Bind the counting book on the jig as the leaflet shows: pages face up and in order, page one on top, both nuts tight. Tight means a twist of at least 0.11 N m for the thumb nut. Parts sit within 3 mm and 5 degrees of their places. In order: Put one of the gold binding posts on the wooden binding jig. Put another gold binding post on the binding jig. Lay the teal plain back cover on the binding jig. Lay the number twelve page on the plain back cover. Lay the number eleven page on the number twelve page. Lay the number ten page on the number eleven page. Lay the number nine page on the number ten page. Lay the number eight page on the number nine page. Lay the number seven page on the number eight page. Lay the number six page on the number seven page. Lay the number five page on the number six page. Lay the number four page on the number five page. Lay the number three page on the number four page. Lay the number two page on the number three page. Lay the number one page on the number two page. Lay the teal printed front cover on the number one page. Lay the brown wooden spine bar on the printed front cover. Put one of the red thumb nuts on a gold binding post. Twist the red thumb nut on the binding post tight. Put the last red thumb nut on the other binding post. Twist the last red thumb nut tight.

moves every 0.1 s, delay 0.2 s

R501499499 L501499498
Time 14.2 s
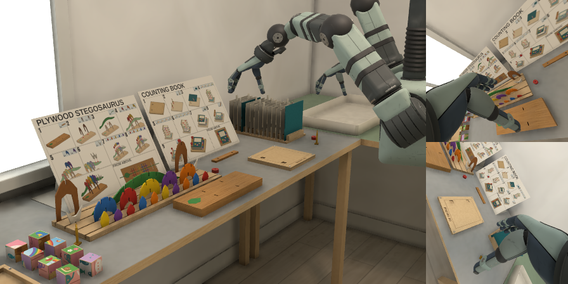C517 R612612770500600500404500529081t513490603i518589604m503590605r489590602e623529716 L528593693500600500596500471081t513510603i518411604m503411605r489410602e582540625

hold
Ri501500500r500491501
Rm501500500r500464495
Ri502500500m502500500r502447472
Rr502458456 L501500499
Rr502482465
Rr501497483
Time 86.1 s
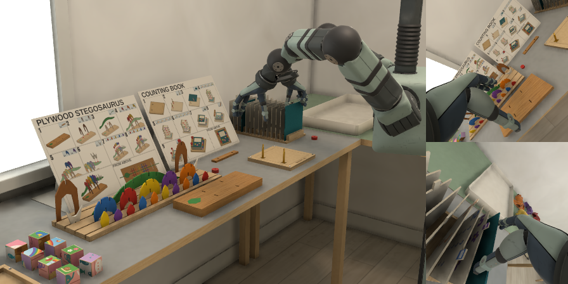C517 R586636821500600501583500556081t512489603i520589604m506589605r492534555e604559761 L530606664500600500575500434081t513510603i518411604m503411605r489410602e576544585

R503499502500490500500
R506499504500490500500
R508499506500489500500
R509499508500489500500
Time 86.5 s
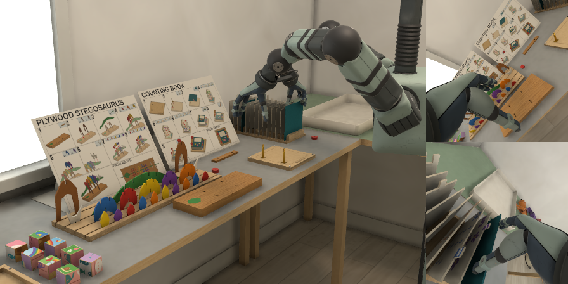C517 R587636822500600500576500565081t514488603i519589604m506589605r492534555e606556762 L530606664500600500575500434081t513510603i518411604m503411605r489410602e576544585

R510500510500488500500t494503501i503501500
R510499510500488500500
R509499510500488500500t490504501
R508500511500487500500t488505501i504501500
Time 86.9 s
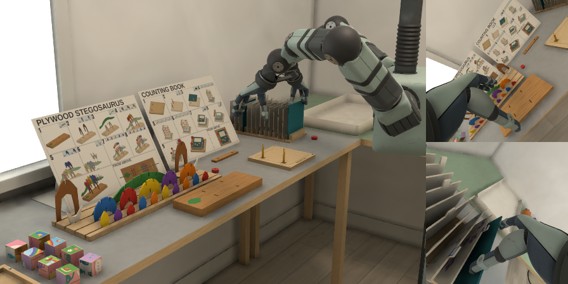C517 R591636826500600500565500576081t519487602i517588604m506589605r492534555e612553764 L530606664500600500575500434081t513510603i518411604m503411605r489410602e576544585

R507500511500487500500t487504501i504501500
R507499511500487500500t486504500i505500500
R506499509500488500500t486504500
R505499508500490500500t486504500
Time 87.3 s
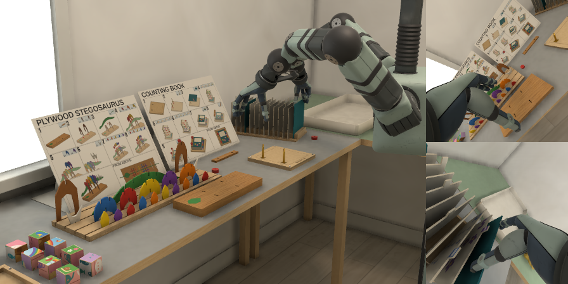C517 R594636831500600500553500585081t518489603i517590604m506589605r492534555e617550767 L530606664500600500575500434081t513510603i518411604m503411605r489410602e576544585

R503499504501493500500t487503499i506499500
Rt487502499i506499501
Ri507498501
Rt489501499
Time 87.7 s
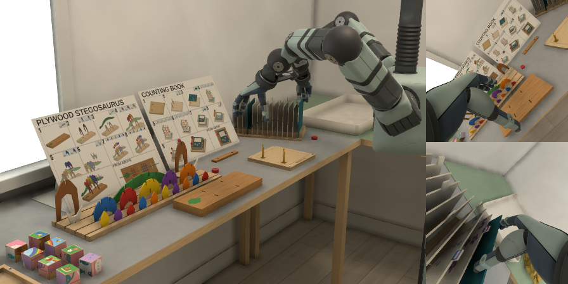C517 R596636834500600500544500590081t513491604i518590603m506589605r492534555e621549768 L530606664500600500575500434081t513510603i518411604m503411605r489410602e576544585

Rt489500498
Ri506496501
Ri505495501
Rt489500498i505495501
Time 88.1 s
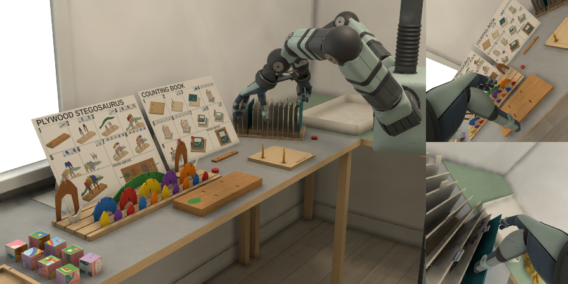C517 R596636834500600501544499590081t512491604i520591603m506589605r492534555e621549768 L530606664500600500575500434081t513510603i518411604m503411605r489410602e576544585

Rt490499498i504496501
Rt490499498i504496502
Rt490499498i503495502
Rt490499498i503496501
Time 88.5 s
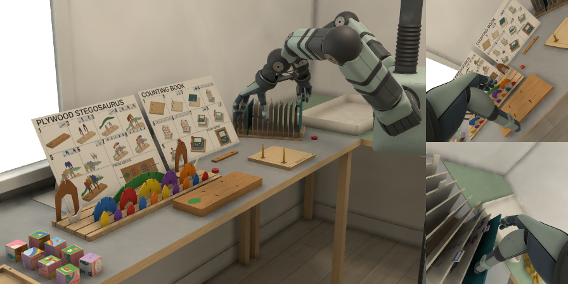C517 R596636834500600501544499590081t511491603i521589604m506589605r492534555e621549768 L530606664500600500575500434081t513510603i518411604m503411605r489410602e576544585

Rt490499498i503495501
Rt490499498i503495501
Ri502494501
Ri502493502
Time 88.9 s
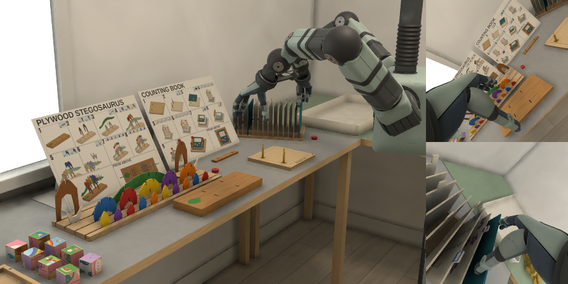C517 R596636834500600501544499590081t511490603i521588604m506589605r492534555e621549768 L530606664500600500575500434081t513510603i518411604m503411605r489410602e576544585

Rt492498498i502491503
Rt493498498i501490503
Rt494499499i501492502
Rt494500499
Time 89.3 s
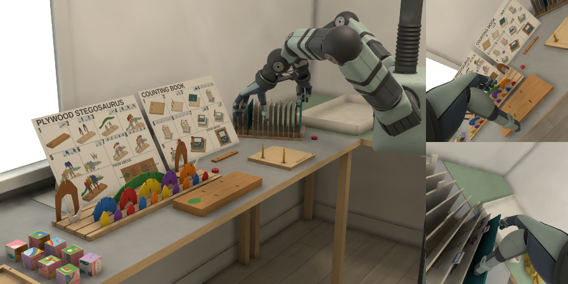C517 R596636834500600501544499590081t511489603i521585605m506589605r492534555e621549768 L530606664500600500575500434081t513510603i518411604m503411605r489410602e576544585

hold
Rt496501499
hold
Rt497501500
